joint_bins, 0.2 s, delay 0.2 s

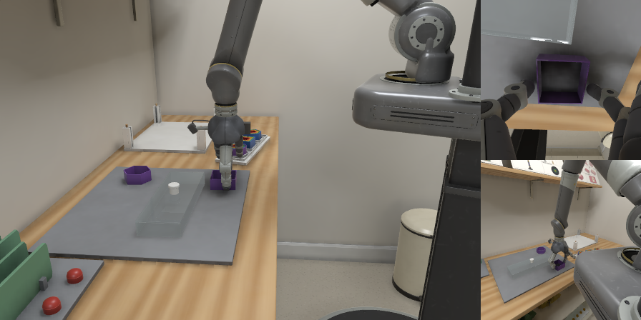R joints -15 43 -1 120 -12 20 81, 501 94 45, 2 -5 -100, 43 -90 6, 79, tips 0 -52 176, 30 119 162, 0 50 178, -30 123 158. Torso joints 842. Camera -11 1010 472, 43 -83 -35, -89 -46 -1

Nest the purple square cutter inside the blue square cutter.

128 128 128 128 128 128 128 113 128 129 128 128 128 128 128 127 128 128 128 128 128
